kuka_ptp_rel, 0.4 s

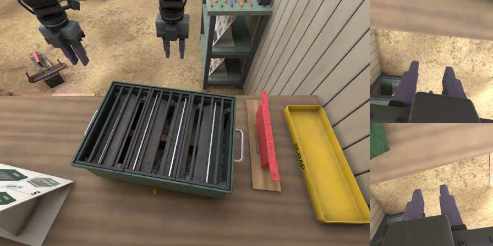R joints -5 5 -32 105 11 -98 26, 347 -79 224, 0 0 -100, -9 -100 0, 26. L joints -21 1 -2 116 -1 -95 -2, 308 235 218, 0 0 -100, -8 -100 0, 38. Torso joints 763. Base. Camera 841 277 640, -51 -1 -86, -1 100 -1

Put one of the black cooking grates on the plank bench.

R: PTP_REL {A1 0.13, A2 -0.12, A3 -0.08, A4 -0.14, A5 0.00, A6 0.04, A7 0.06}
L: PTP_REL {A1 0.06, A2 0.01, A3 0.14, A4 0.00, A5 -0.02, A6 -0.03, A7 -0.11}
SET_base({forward 18.8, left 21.8, turn_left -0.39})
